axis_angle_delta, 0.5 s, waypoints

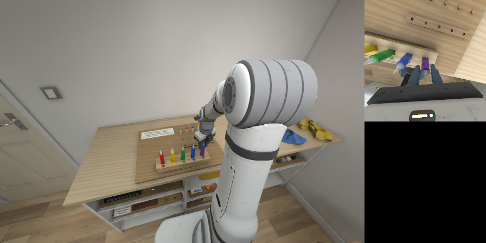R 437 -79 137, 1 -1 -100, 36 -93 1, 27. Base. Camera 8 132 679, 77 -16 -62, -20 -98 0

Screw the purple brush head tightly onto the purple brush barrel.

position: 0.0 0.0 0.0; rotation: -0.01 0.01 1.00 66.9
base: 0.0 0.0 0.0
